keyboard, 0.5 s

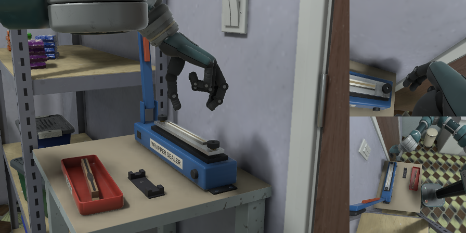R 36 173 757, 1 100 0, 99 0 11, 50, tips 15 14 124, 23 79 125, 6 80 125, -10 40 66, -22 40 59. Base. Camera 350, 0 26 97, 100 1 0

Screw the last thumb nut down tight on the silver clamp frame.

> a26 r13 s14 q8
